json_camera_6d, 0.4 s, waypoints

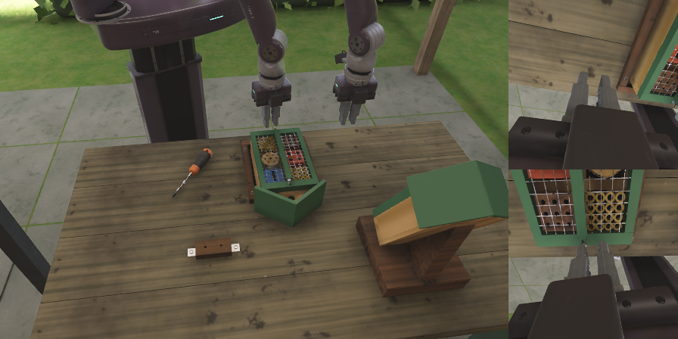R 45 -137 1033, 1 70 71, -96 21 -20, 15. L 251 -138 989, -1 70 72, -99 9 -10, 17. Base. Camera 763, 0 -70 -71
{"right": {"position": [0.045, -0.137, 1.033], "rotation": [0.290, 0.683, -0.671, -0.957, 0.211, -0.198], "gripper": 0.015}, "left": {"position": [0.251, -0.138, 0.989], "rotation": [0.132, 0.713, -0.689, -0.991, 0.089, -0.097], "gripper": 0.017}, "base": [0.000, 0.000, 0.000]}

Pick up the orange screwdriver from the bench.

{"right": {"position": [0.018, -0.130, 1.023], "rotation": [0.571, 0.587, -0.574, -0.821, 0.408, -0.399], "gripper": 0.025}, "left": {"position": [0.251, -0.137, 0.989], "rotation": [0.132, 0.713, -0.689, -0.991, 0.090, -0.096], "gripper": 0.016}, "base": [0.000, 0.000, 0.000]}
